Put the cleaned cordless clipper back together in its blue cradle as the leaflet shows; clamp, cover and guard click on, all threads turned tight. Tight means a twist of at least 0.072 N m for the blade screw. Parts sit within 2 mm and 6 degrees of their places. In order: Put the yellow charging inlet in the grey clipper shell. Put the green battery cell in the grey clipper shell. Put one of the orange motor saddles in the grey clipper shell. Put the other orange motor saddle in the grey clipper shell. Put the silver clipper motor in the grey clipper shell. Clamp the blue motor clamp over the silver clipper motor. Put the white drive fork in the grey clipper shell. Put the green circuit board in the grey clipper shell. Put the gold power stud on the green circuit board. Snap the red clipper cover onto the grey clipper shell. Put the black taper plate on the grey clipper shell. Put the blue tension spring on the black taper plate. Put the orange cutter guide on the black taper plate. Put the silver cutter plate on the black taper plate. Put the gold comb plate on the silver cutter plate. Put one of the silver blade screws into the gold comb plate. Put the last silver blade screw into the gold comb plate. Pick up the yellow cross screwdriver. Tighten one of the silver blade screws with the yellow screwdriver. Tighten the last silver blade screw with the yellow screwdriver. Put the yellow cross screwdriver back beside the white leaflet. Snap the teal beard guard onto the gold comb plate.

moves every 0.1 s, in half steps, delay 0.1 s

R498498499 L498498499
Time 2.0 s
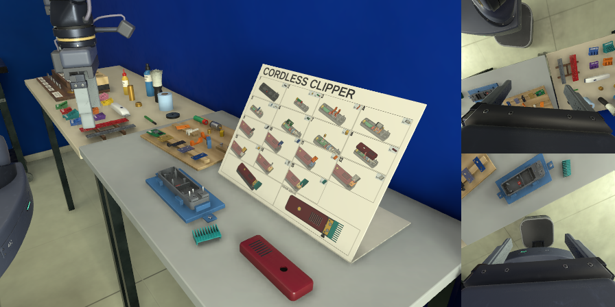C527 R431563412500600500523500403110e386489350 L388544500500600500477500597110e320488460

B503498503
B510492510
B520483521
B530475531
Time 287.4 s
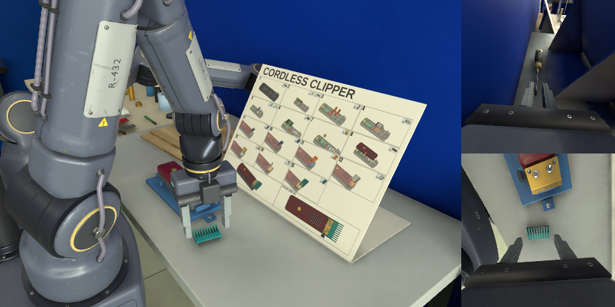C527 R484614390500600500593500537066e471492346 L542603476550550429418500442016e441554492

L401466541e411452549
L402466537
L402464537
L403464535
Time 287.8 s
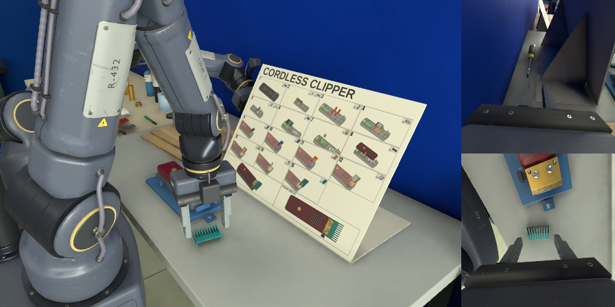C527 R484614390500600500593500537066e471492346 L523597486550550429418500442016e423544502

L414468530
L434476523
L457484515
hold
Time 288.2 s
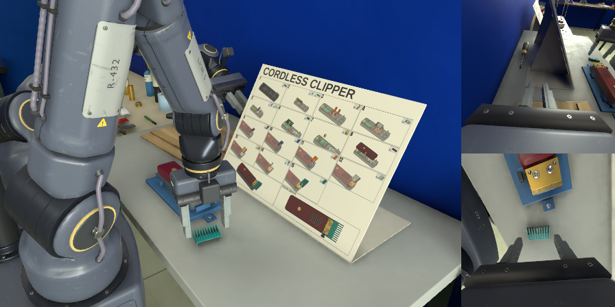C527 R484614390500600500593500537066e471492346 L506591493550550429418500442016e408535505

hold
hold
hold
R498512499
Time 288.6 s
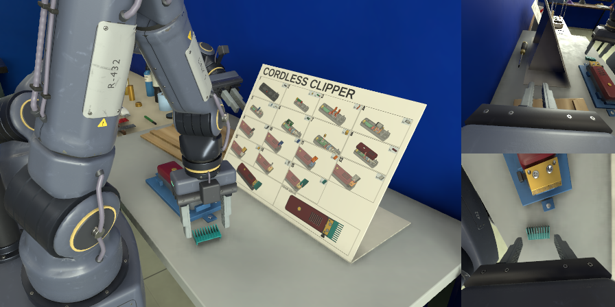C527 R484614390500600500593500537066e471492346 L504590493550550429418500443016e407535505

R500526500
R500530500
R498524499
R497512496
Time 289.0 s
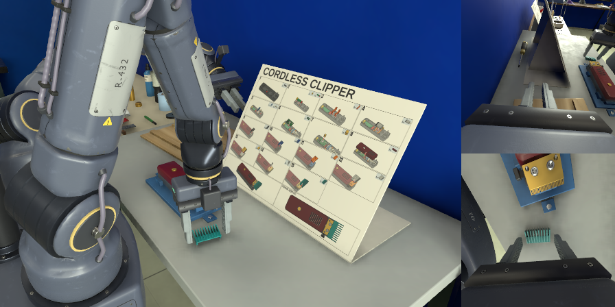C527 R484619390500600500593500537066e474493351 L504590494549550429418500443016e407535505

R497504496
hold
R498500499500500500477
hold
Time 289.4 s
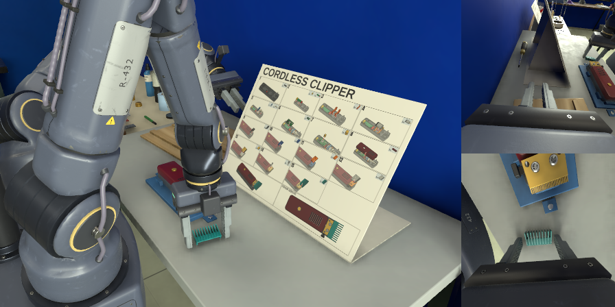C527 R484621390500600500593500537066e475493352 L504590493550550429418500443016e407535505

R501498498
hold
hold
hold
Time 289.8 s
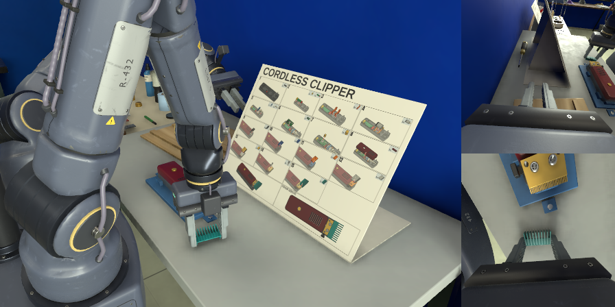C527 R484620390500600500593500537050e475493352 L504590493550550429418500443016e407535505

hold
R498500499500500500490
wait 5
R499464497
R498430499
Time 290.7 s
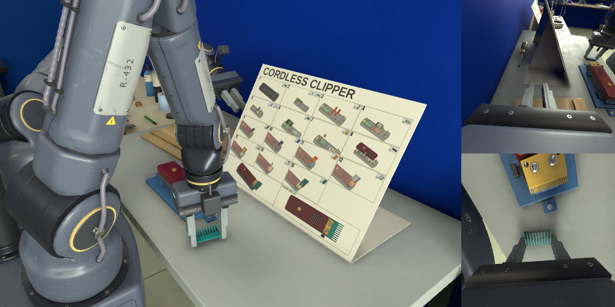C527 R484620390500600500593500537050e475493353 L504590494550550429418500443016e407535505

R497418501
R496428503
R498450508500508500500
R497474510500518500500
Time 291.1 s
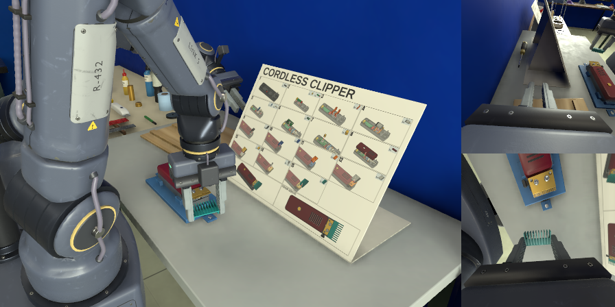C527 R484604391500600500593500537050e466491339 L504590493550550429418500443016e407535505

R496490507501528503500
R497494505501536503500
R497494505501538503500
R496496507501538503500
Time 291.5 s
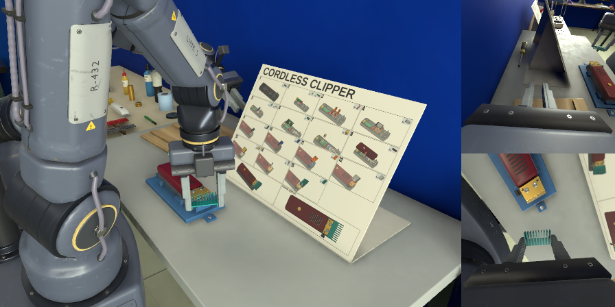C527 R483602392499600501599501515050e465490337 L504590493549550429418500443016e407535505

R496496507501540503500
R496498507502540501500
R495498509502538501500
R495498509501538503500
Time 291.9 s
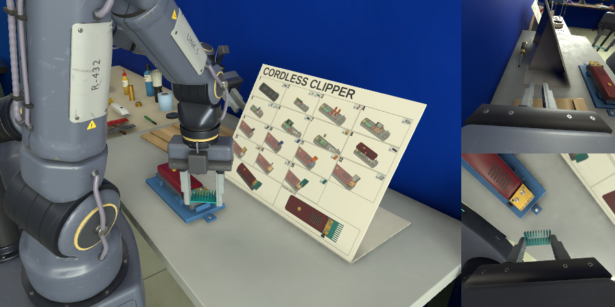C527 R483602394498600502599502487050e465490338 L504590493549550429418500443016e407535505

R495498509501540503500
R497498510501540503500
R497498510502538501500
R497498510502538501500
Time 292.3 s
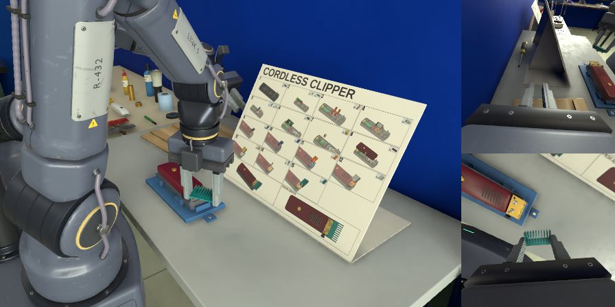C527 R482601397497600503591504459050e465490339 L504590493550550429418500443016e407535505

R495500509501538503500
R495500509501538503500
R495500509501538503500
R494498510502540501500
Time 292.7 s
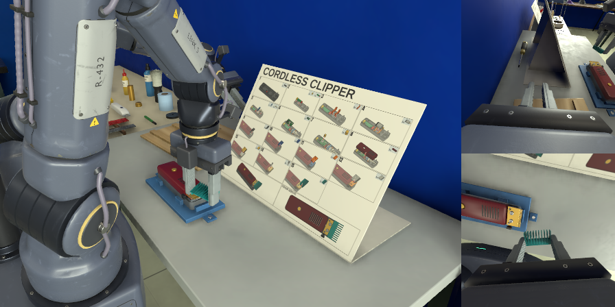C527 R481602399496600504576506435050e465490341 L504590493550550429418500443016e407535505

R496498511502538501500
R497498510501538503500
R497500510501538503500
R495500509502538501500
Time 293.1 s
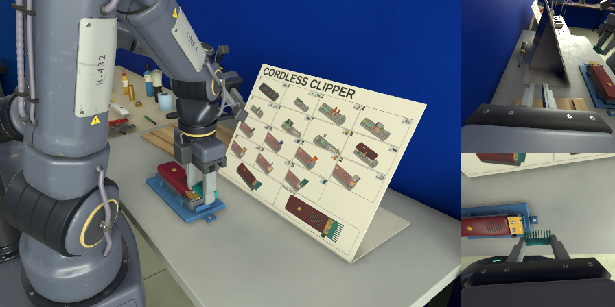C527 R481601401496600506554507416050e465490342 L504590493550550429418500443016e407535505

R495498509503538499500
R497498510503538499500
R497498510503540499500
R497500510503538499500
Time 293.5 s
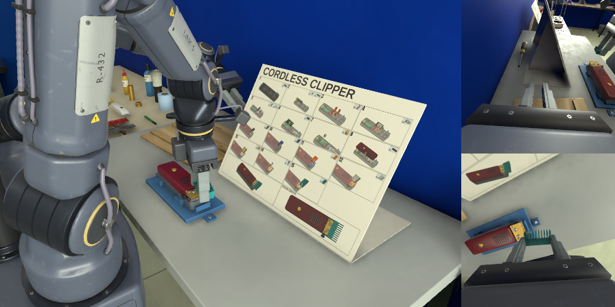C527 R480601404498600508529508405050e464490344 L504590493550550429418500443016e407535505

R497500510503538499500
R497500510503538499500
R497498510503540499500
R498498508502538501500
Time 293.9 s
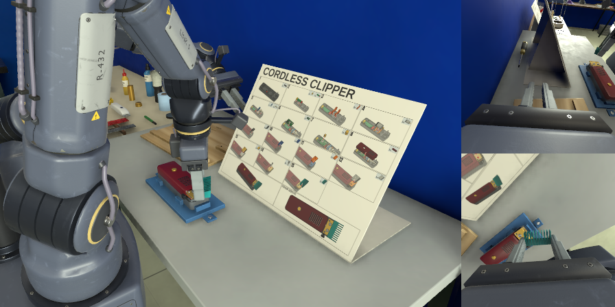C527 R480601406502599510501510401050e464489345 L504590493549550429418500443016e407535505

R498498508502538501500
R497498510503538499500
R497498510503538499500
R497500510503540499500
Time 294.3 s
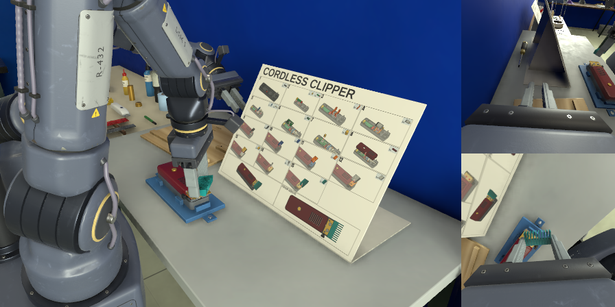C527 R479601409504599511473511404050e462489347 L504590493549550429418500443016e407535505

R498500508503538499500
R498500508503538499500
R498500508503538499500e484496521
R498500508503540499500
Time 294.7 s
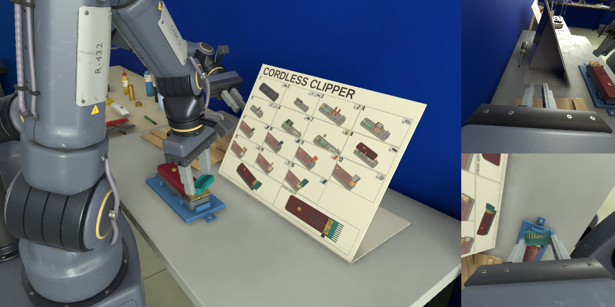C527 R479602411508599510447513416050e461488350 L504590493549550429418500443016e407535505

R497500505503540499500
R498502503503540499500
R498504503503534499500
R499508506503530499500
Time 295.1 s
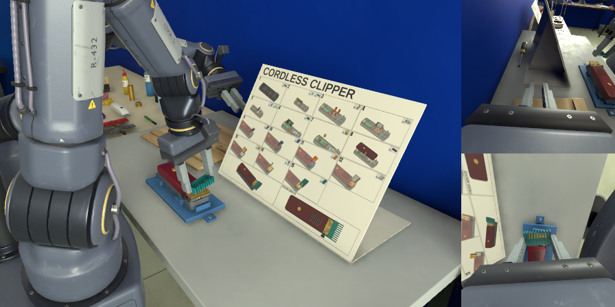C527 R479602412511599509426514435050e457488354 L504590493549550429418500443016e407535505

R499520506500520500500
R497530505500508500500
R496522503
R498508499
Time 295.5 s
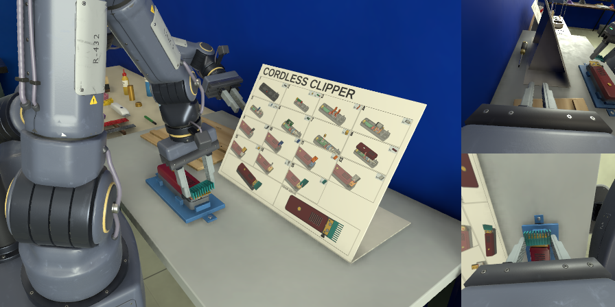C527 R479607414512599508418515444050e456488361 L504590494550550429418500443016e407535505

hold
hold
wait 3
R498500499
R498502499
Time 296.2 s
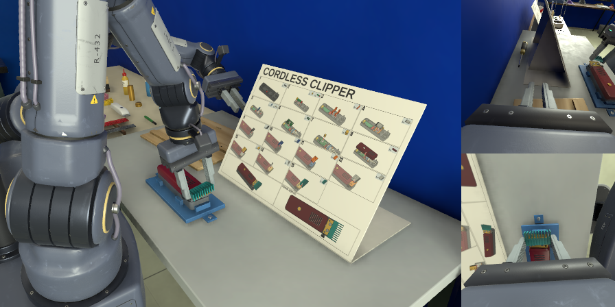C527 R479607414512599509419515444050e456488362 L504590494550550429418500443016e407535505

R498504499
R499506497
R499508497
R501506498
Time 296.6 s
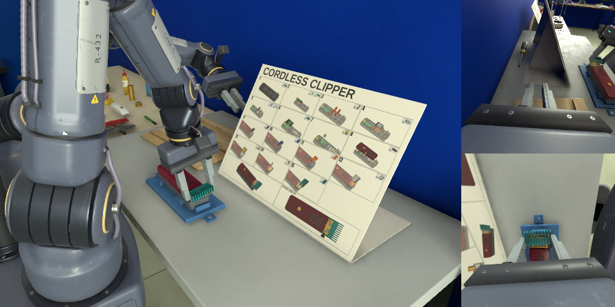C527 R478608414512599509419515444050e456488363 L504590494550550429418500443016e407535505

R503506499499500502500
R499502497500500500500
hold
hold
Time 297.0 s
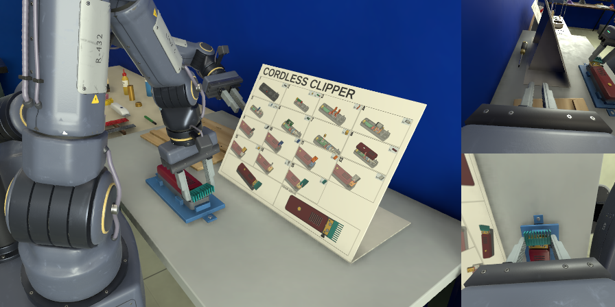C527 R479608414512599508419514444050e456489363 L504590494550550429418500443016e407535505

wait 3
R499504497
R499506497
hold
R501506498
R501508498
R499508497
R499498497
